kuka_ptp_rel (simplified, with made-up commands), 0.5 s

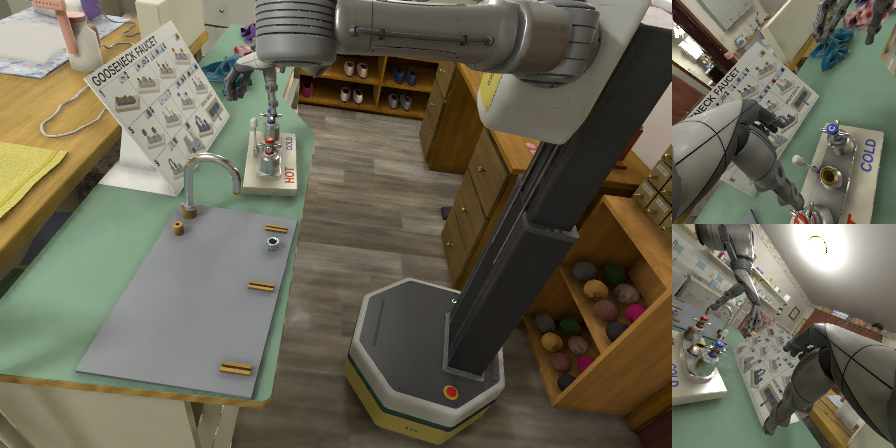R joints 58 66 -87 87 21 31 52, 698 -210 1031, 27 55 -79, 35 70 62, 104, tips 9 -10 133, 25 112 135, 6 113 135, -11 113 131. L joints 83 49 -97 116 40 -56 86, 642 51 1022, 0 0 -100, -94 34 0, 104, tips 9 10 133, 25 -111 135, 6 -112 135, -12 -111 131. Torso joints 815. Base. Camera 273 934 1479, 11 -75 -66, -96 -25 12

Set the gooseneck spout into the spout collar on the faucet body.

R: PTP_REL {A1 -0.19, A2 -0.10, A3 0.08, A4 -0.01, A5 0.02, A6 -0.06, A7 -0.21}
L: PTP_REL {A1 0.44, A2 13.93, A3 -2.10, A4 4.68, A5 -1.23, A6 17.88, A7 -16.94}
L: GRIP(72.7)
L: SET_thumb({thumb_x 3.3, thumb_y -17.7, thumb_z 0.8})
L: SET_index({index_x -0.1, index_y 16.0, index_z 0.6})
L: SET_middle({middle_x 0.0, middle_y 16.4, middle_z 0.0})
L: SET_ring({ring_x 0.2, ring_y 17.9, ring_z 0.2})
SET_torso({t1 2.0})
